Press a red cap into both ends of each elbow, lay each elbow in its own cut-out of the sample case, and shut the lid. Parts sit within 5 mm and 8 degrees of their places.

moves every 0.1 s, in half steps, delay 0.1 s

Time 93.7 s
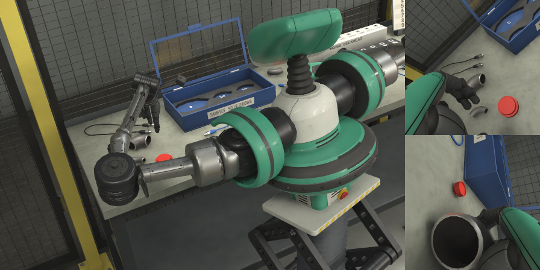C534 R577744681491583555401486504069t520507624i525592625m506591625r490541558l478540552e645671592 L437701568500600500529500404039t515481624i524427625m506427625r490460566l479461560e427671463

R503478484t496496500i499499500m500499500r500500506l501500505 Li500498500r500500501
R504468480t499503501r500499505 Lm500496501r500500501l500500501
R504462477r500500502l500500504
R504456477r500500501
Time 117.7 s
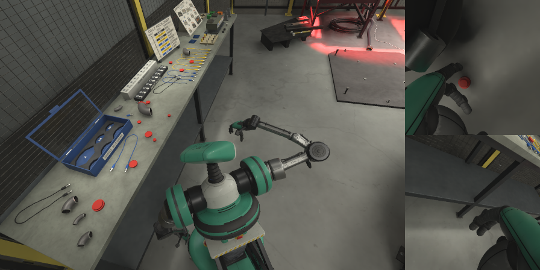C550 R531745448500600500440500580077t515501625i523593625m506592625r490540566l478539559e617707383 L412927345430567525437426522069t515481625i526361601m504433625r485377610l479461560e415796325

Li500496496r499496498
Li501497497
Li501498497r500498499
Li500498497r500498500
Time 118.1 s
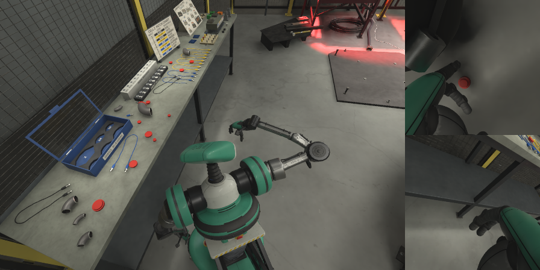C550 R531745448500600500440500580077t515501625i523593625m506592625r490540566l478539559e617707383 L412927345430567525437426522071t515481625i527357598m504433625r484373608l479461560e415796325

Li500498497r500498500
Li500498497r500498500
Lr500497499
hold
Li500498497r500497498
L498500500502500502500r500497498
L496498502
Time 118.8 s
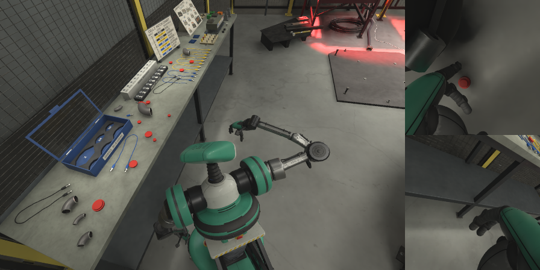C550 R531745448500600500440500580077t515501625i523593625m506592625r490540566l478539559e617707383 L412927345430567525437426522070t515481625i526358599m504433625r484368607l479461560e415796325

L494498502500500504500i500498497r500498499
L492498504500500506500
L494498504r500498499
L494498502500500504500i501498497
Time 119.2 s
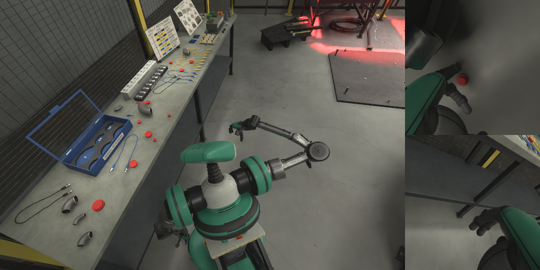C550 R531745448500600500440500580077t515501625i523593625m506592625r490540566l478539559e617707383 L410927345428564525439424521070t515480625i526359600m504433625r484365605l479461560e415796325

L492498502500500506500r500498499
L494498502502500506500
L494496502502500506500i500498497r500498499
L494496504500500506500
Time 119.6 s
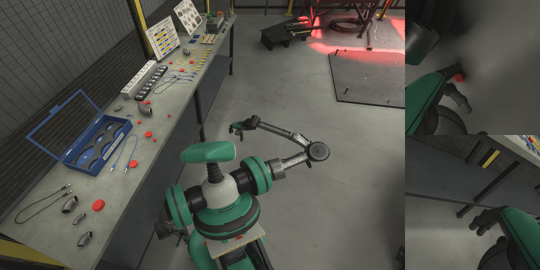C550 R531745448500600500440500580077t515501625i523593625m506592625r490540566l478539559e617707383 L409926346426562526442421521069t515480625i527360601m504433625r483363603l479461560e416797325

L492498504500500506500r499498499
L492498504i500498497r499498499
L494498504502500504500r500498498
L494498504502500504500r500497498
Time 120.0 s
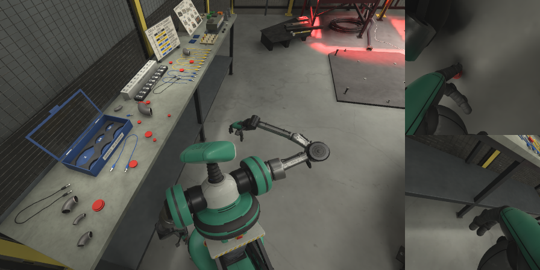C550 R531745448500600500440500580077t515501625i523593625m506592625r490540566l478539559e617707383 L407926347423559526445419521069t515480625i526361602m504433625r483360602l479461560e417797325

L498498500500500504500i500498497r500497498
L498498500r500498498
Lr500498498
Li501498497
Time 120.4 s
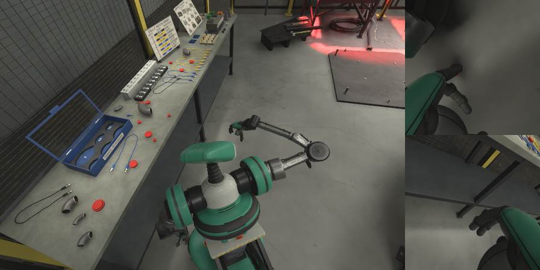C550 R531745448500600500440500580077t515501625i523593625m506592625r490540566l478539559e617707383 L406925347422557526447418520069t515480625i526361603m504433625r483356598l479461560e417797326

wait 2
L498502500500500498500i500497497
L498504500500500494500r500500499
L496508498500500490500
L494510496497500486500i500498497
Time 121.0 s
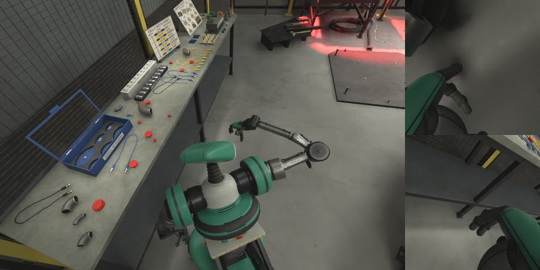C550 R531745448500600500440500580077t515501625i523593625m506592625r490540566l478539559e617707383 L406926347424559526444419520070t515480625i526359601m504433625r483355598l479461560e417797326

L494512496497500484500i500498497
L496512498499500484500r500500501
L496512498499500484500i500498497
L494512500499500486500r500500501
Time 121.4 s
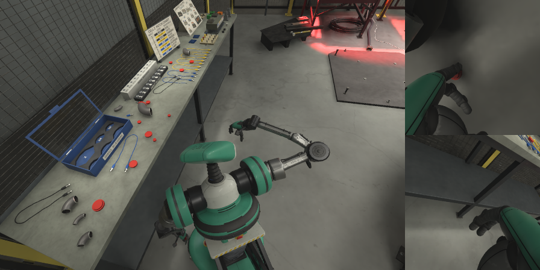C550 R531745448500600500440500580077t515501625i523593625m506592625r490540566l478539559e617707383 L405929346431568526436426521069t515481625i526360601m504433625r482355597l479461560e415796328

L494514500500500490500
L498514500500500494500i500498497r500499498
L500514500r500498497
L502512500
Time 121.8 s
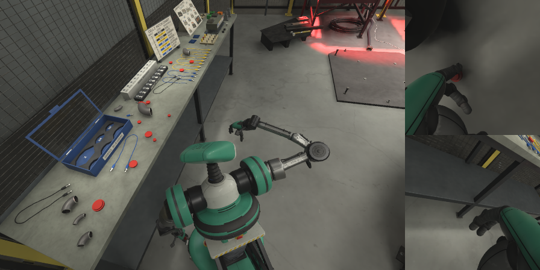C550 R531745448500600500440500580077t515501625i523593625m506592625r490540566l478539559e617707383 L405932346435572525431430521069t515481625i526361602m504433625r483355598l479461560e417797330

L500512500i501498497r500498497
L498510500
L500508500
L500504500i500497497r499498497
